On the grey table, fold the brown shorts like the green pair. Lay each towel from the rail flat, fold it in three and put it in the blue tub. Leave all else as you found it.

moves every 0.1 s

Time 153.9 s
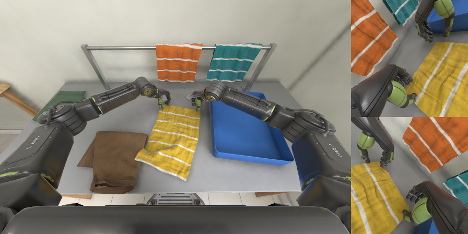C552 R528628366500600500477500597030t515524624i521570625m504570625r487570622l472573609e595578295 L482633374500600500438500422032t515476624i521430626m504430626r487429622l472427609e411577304 E500552

R496527499e494510500 L505517504501502500500
R497526499 L504516503500502500500
R499521499 L502512501
R499515499 L501508500
R500507499
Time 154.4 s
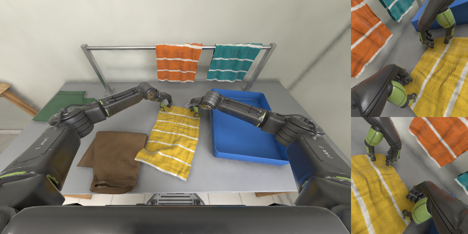C552 R527640366500600500476500597030t515524624i521570625m504570625r487570622l472573609e593583294 L484640376500600500436500423032t515476624i521430626m504430626r487429622l472427609e415580304 E500552

R500501499 L500500499
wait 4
R499498499
R499497499
hold
hold
hold
R500500499
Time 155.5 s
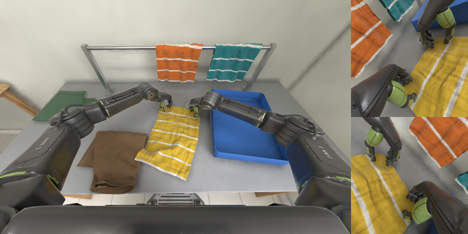C552 R527640366500600500476500597030t515524624i521570625m504570625r487570622l472573609e593583294 L484640376500600500436500423032t515476624i521430626m504430626r487429622l472427609e415581304 E500552

L499500499
R500501499 L500501499
L500501499
R500500499 L500500499
hold
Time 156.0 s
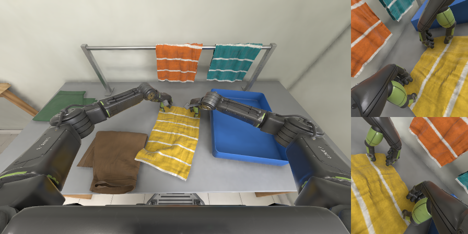C552 R527641366500600500476500597030t515524624i521570625m504570625r487570622l472573609e593583294 L484641376500600500436500423032t515476624i521430626m504430626r487429622l472427609e415581304 E500552

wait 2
R499499500500499500500
R499500503 L499500501
R499501506500498500500 L499501504500499500500
R500501509500498500500 L499501506500498500500
R500501511500498500500 L499501507500497500500
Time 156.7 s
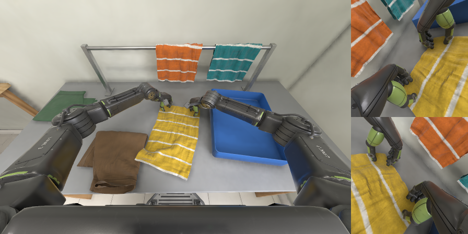C552 R527641369500600500474500596029t515524624i521569625m504569625r487570622l472573609e591583295 L484641378500600500437500422031t515476624i521430625m504431625r487429622l472427609e417581305 E500552

R500501513500497500500 L498501508500497500500
R499501514500496500500m500502501 L498501509500497500500m499499500
R499501515500497500500i500502501 L498501510500496500500
R499501514500497500500 L498501509500496500500
R500501514500497500500 L498501509500497501500m500499500
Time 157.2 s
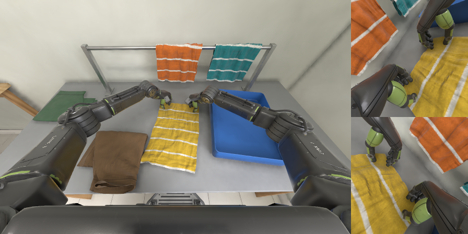C552 R527641377500600500468500595029t515524624i521569625m504569625r487570622l472573609e586582298 L484641383501600500442501418031t515477624i521431625m503430625r487429622l472427609e420581306 E500552

R500501514500497499500i500503500m500502501 L498501509500497501500
R499501514500497499500m500502501 L499501509500497500500
R499501513500497500500 L498501509500496500500
R500501513500496500500 L498501509500496500500i499498500
R500501514500496500500m499503500 L498501509500497500500t501499500
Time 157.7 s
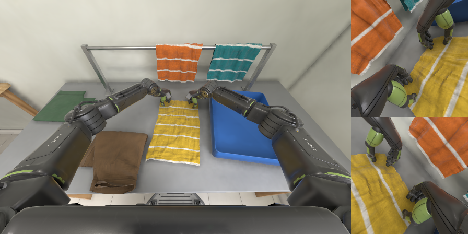C552 R526641385500600500462500592030t515524624i521571625m504569625r487570622l472573609e580581302 L483641389500600500447500415031t515477624i521431625m504430625r487429622l472427609e425580308 E500552

R499501514500497500500 L498501509500497500500
R499501513500497500500 L498501508500497501500m501499501
R500501512500497500500m500502501 L498501507500497501500
R500501510t500502500i500499500m501500500r500495500l500495500 L499501506500497500500i501499501
R500501507500498499500t500506499i500497499m501498500 L499501504t499500500
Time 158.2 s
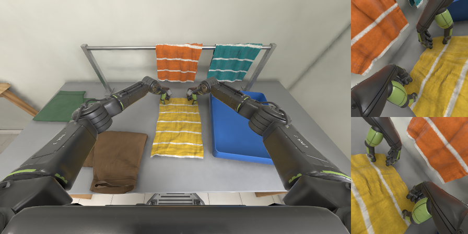C552 R526641392499600500457500590031t515524624i521570625m504571625r487569622l472572609e573580305 L482641393500600500452500412031t516476624i520430625m505430625r487429622l472427609e430580309 E500552

R500501503t500509498i500495499 L499501502500499500500
Rt500507499m500498500l500498500
R500500499t500502500i500498500r500499500l500498500 L499501499i500499500m499499501
Rt500492502i500504501m500502501r500505500l500505500
Ri500505501 Lm499499500
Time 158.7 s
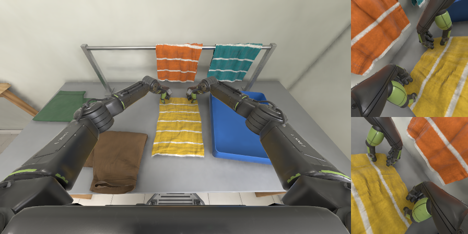C552 R526641393500600500456500590021t515530623i521566624m504568624r487566622l472568609e571580305 L483641394501600500453501412031t515476624i521430626m504430626r487429622l472427609e431579309 E500552

R501498498i500506501m500503501 L499499498i500499500
R501491499t500496500e498492500 L499492498e502492500
R500483499t500498500i500503501m499503501e497483501 L499483499e503483500
R499478499i500500501m500501500e497479501 L500478499e503479500
R500482498i500498500m500499500e497483500 L500482497i500501500m500501500e503482500
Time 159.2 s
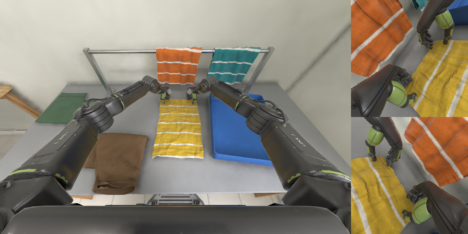C552 R526641393500600500456500590033t515523624i521572626m504571626r487570622l472573609e571580305 L482641394500600500453500412032t515476624i521429626m504429625r487429622l472427609e431579309 E500552

R500489498e497490500 L499489498e504489500
hold
L500499498
hold
hold
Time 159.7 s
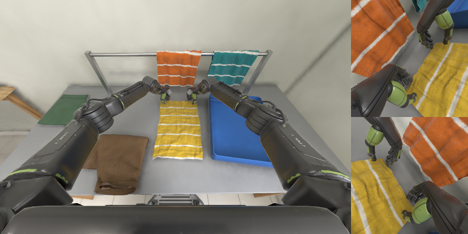C552 R526642393500600500456500590032t515523624i521570626m504570625r487570622l472573609e571580305 L482641394500600500453500412031t515476624i521430626m504430625r487429622l472427609e431579308 E500552

R500497497t500499500i500501500m500501500r500502500l500501500 L500498497t500501500i500499500m500499500r500499500l500499500
R501495491t500497500i500503500m500503500r500503500l500503500 L499496491t500503500i500497500m500497500r500497500l500497500
R501493482500501500500 L497494482500499500500
R502491473500502500500 L496491473500498500500
R502489465500502500500 L496489466500498500500
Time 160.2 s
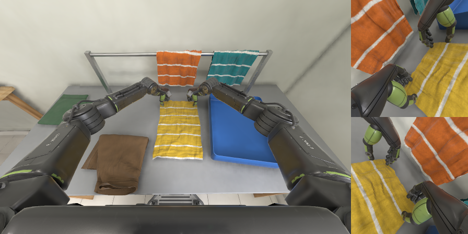C552 R527639386501600500457500590037t515521624i521573626m504573625r487573622l472575609e580580302 L481639387500600500454500411036t515479624i521427626m504427625r487427622l472425609e422580306 E500552

R503488459500502501500 L495488460500498500500
R503489456499503501500 L495489456500497500500
R502490456499503500500 L496491455499497500500
R501492455499502500500 L497492455499498500500
R501494455499502500500e521499485 L497494455499498500500e478500487
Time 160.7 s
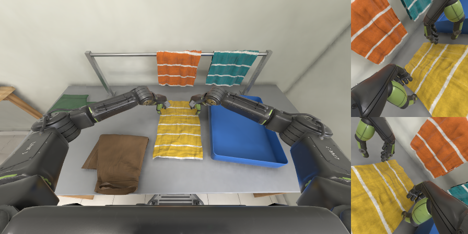C552 R528634363500600501462499592037t515520624i521573626m504573625r487573622l472576609e597581292 L478634364500600501459501409037t515479624i521427626m504427625r487427622l472425609e404581299 E500552

R500496455499503500500e519499485 L498496454499498500500e481500487
R500498455500502500500 L499497454500498500500e484503487
R499500454500501500500 L500499455500498500500
R499501453500501500500 L500502454500499500500
R499502454501501500500 L500502454500499500500
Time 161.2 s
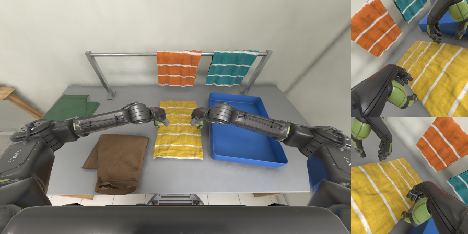C552 R527633339500600502465498594037t515520624i521573626m504573625r487573622l472576609e606583283 L478634340500600502462502408037t515479624i521427626m504427625r487427622l472425609e395583291 E500552

R498504454501501500500 L501503453501499500500
R498504454e507507487 L501504454e494508488
R498505455500501500500e505507488 L501506455501499500500e497509489
R498507457501501500500e503510487 L501508457
R497511462 L501511462500499500500
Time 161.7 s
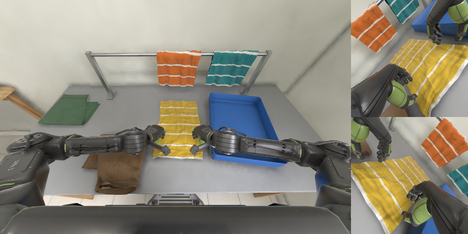C552 R526637314499600504467496594037t515520624i521573626m504573625r487573622l472576609e610587274 L478637315501600504464504407037t515479624i521427626m504427625r487427622l472425609e391589284 E500552

R497514467501500500500 L501513468501500501500
R498513475 L501513475
R498511483 L501511482501500500500
R499506491 L501506491
L500502497
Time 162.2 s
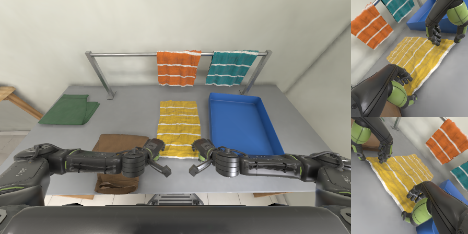C552 R525643303499600505467495594037t515520624i521573626m504573625r487573622l472576609e610593269 L478643304500600506464505407037t515479624i521427626m504427625r487427622l472425609e392596279 E500552

hold
hold
hold
hold
R500500499 L500499499
hold
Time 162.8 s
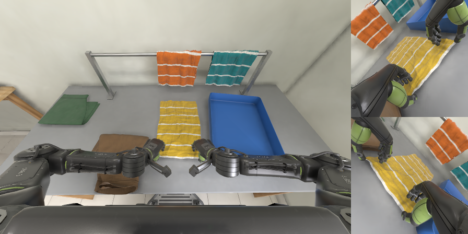C552 R525643303499600505467495594037t515520624i521573626m504573625r487573622l472576609e610593269 L478643304500600506464505407037t515479624i521427626m504427625r487427622l472425609e392596279 E500552

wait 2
R500500500 L500500499
R500502500501500500500 L500502500
R500504499 L499504500
R501504498 L499504500500500499500
R501504498 L499504501
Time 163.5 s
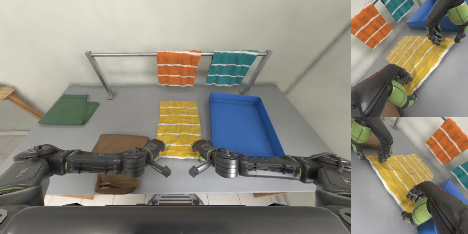C552 R525645303499600505467495594037t515520624i521573626m504573625r487573622l472576609e610594268 L478645304501600505464505407037t515479624i521427626m504427625r487427622l472425609e391596279 E500552

R500505499500500501500 L499505501
R500505500 L499505500
R501505500 L499505500
R501504499 L499505501500500499500
R500504499 L499504501
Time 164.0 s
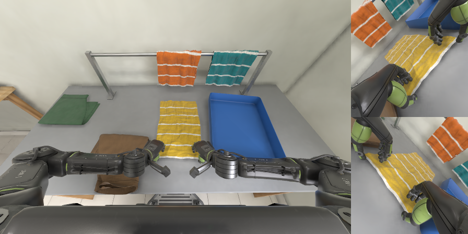C552 R526648303499600505467494594037t515520624i521573626m504573625r487573622l472576609e610594267 L477648305501600505464505407037t515479624i521427626m504427625r487427622l472425609e391596277 E500552

R500504499500500501500 L500503500
hold
L500500499
hold
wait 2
R500500499 L500500500
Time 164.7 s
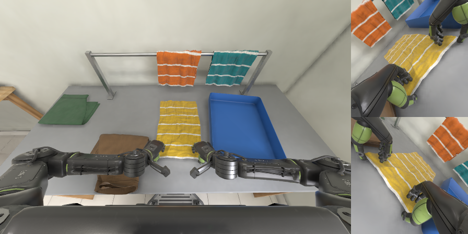C552 R526649303498600505467494594037t515520624i521573626m504573625r487573622l472576609e611594266 L477649305502600505464506407037t515479624i521427626m504427625r487427622l472425609e391597277 E500552

R500501499 L500501500
R500502499 L500502499
R499502500 L500502499
hold
R500502499 Lt501501500
hold
Rt501501501
